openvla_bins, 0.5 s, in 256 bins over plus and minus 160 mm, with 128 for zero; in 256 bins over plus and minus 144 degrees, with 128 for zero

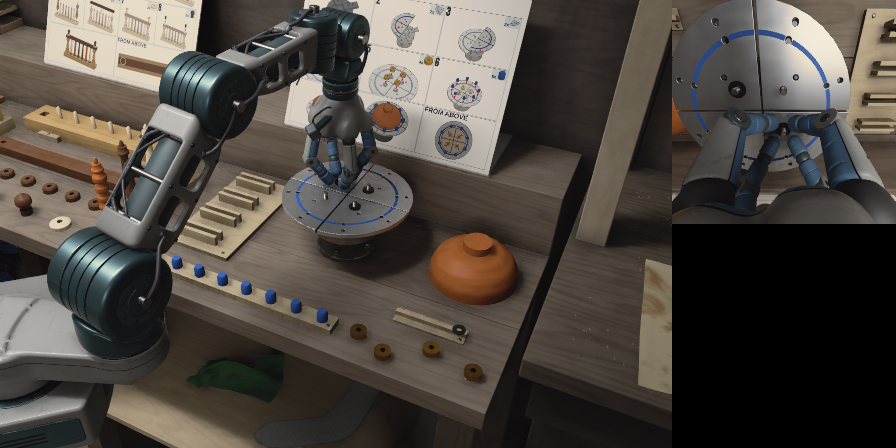R 7 -89 1216, 0 80 60, -31 -57 76, 24, tips 0 -23 157, 20 0 157, 0 20 157, -22 0 157. Base. Camera 786, 0 -80 -60

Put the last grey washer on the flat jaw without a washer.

128 122 123 128 128 128 48 128 127 129 130 128 128 128 130 129 126 128 129 128 128 128
